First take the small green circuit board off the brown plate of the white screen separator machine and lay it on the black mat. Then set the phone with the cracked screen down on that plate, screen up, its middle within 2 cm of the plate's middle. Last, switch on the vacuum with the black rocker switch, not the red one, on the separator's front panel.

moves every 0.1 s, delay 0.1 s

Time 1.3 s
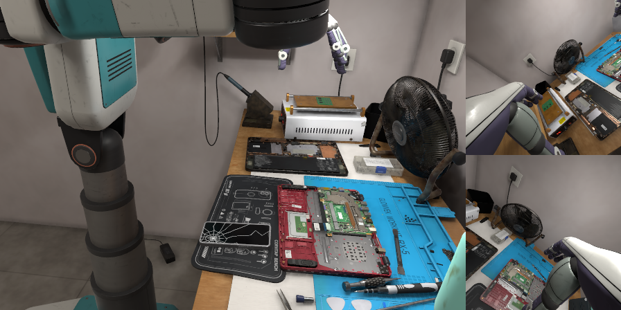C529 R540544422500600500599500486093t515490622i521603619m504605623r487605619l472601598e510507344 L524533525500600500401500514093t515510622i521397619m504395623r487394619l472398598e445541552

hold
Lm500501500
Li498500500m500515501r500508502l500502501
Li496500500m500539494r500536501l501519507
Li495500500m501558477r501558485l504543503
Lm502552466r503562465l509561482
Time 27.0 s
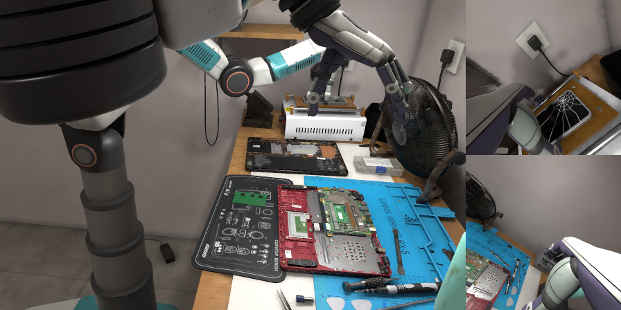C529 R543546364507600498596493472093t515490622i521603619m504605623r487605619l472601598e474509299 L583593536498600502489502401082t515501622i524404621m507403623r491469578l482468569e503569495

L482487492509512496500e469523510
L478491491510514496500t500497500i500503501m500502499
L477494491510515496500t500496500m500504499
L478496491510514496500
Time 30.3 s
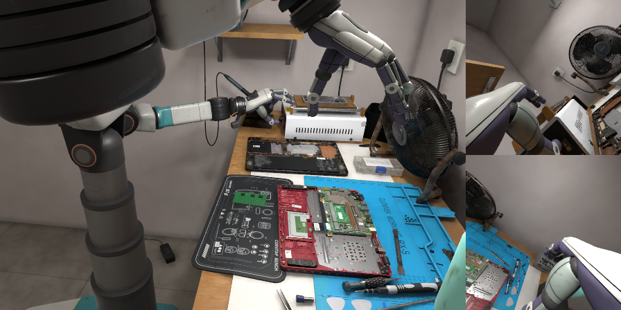C529 R543546363507600498596493472093t515490622i521603619m504605623r487605619l472601598e474509299 L549606522584552516447585502070t515495622i524410622m507410622r491468578l482468570e423596484

L505503500t500497500i500505501m500505501
hold
Lt500497500i500503500
L500500500t501494500m500503499
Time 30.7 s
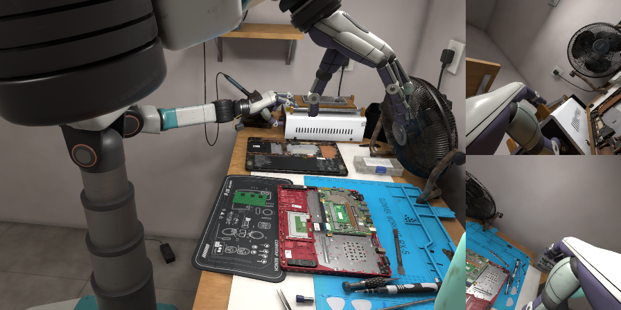C529 R543546364507600498596493473093t515490622i521603619m504605623r487605619l472601598e474509299 L550608522584552516447585502065t515493622i524413623m507414623r491468578l482468570e424596483

L500500500500499500500t501481498i499508500m499510498r500501496l501500498
L501500499t502469494i499515500m499516496l501501496
Lt503467493i499517500m499517496r500501496l502501496
Lt504468492i499518499m500519496r500501496l502501496
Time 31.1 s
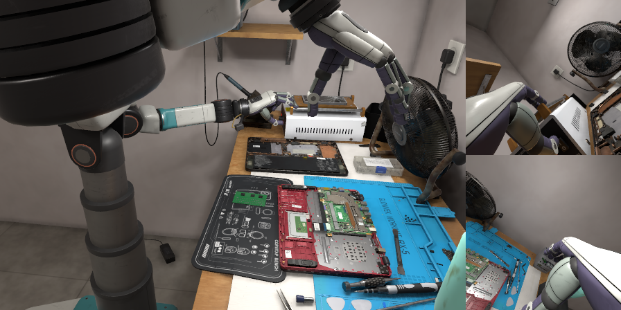C529 R543546363507600498596493472093t515490622i521603619m504605623r487605619l472601598e474509299 L550607522584552517447585502049t514481621i524417623m506417622r491469575l483469567e424596484

Lt503481496i499514499m500515497r500501496l501500496
L499502499500501499500t503488498i499511500m500513498r500501496l501501496
L498502500t503493499r500501496l501501496
Lt503495499i500509500m500511498r500501496l501500497
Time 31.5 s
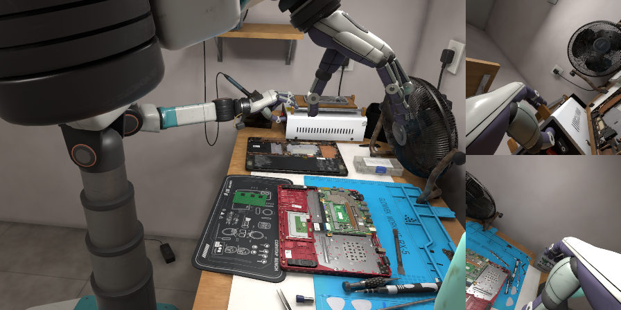C529 R543546363507600498596493472093t515490622i521603619m504605623r487605619l472601598e474510299 L551607522583553517446584502045t514477620i523416623m506417623r492470572l484470562e424596486

L498502499t502498500m500512498r500501496
L498502498500500498500t502500500i500507500m500509498r500501496l500499499
L498502498500500497500t502503501i500505500m500507499r500501496l500499499
L498502498500500496500t502505501i500504500m500506499r500500496l500499499
